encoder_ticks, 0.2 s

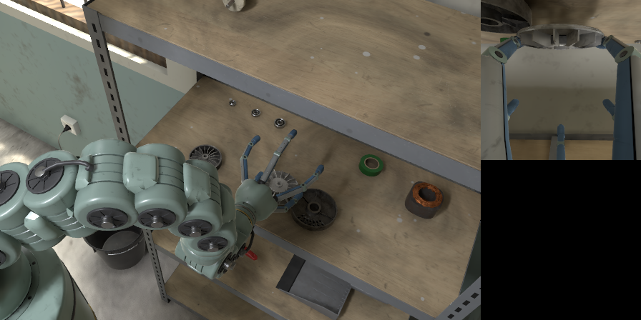R joints 46 24 4 28 -52 -27 -42, 621 -269 122, 98 -1 -19, 16 59 79, 168, tips 0 -95 192, 88 -29 192, 51 71 193, -52 71 193, -83 -27 193. Torso joints 401. Camera -29 -488 984, 55 29 -79, 50 -86 3
2573,2324,2094,2369,1455,1743,1566,168,0,-95,192,88,-29,192,51,71,193,-52,71,193,-83,-27,193,401

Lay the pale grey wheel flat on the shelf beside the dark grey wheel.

2597,2330,2056,2364,1408,1738,1579,166,0,-92,193,83,-29,193,51,71,193,-51,71,194,-83,-27,193,401
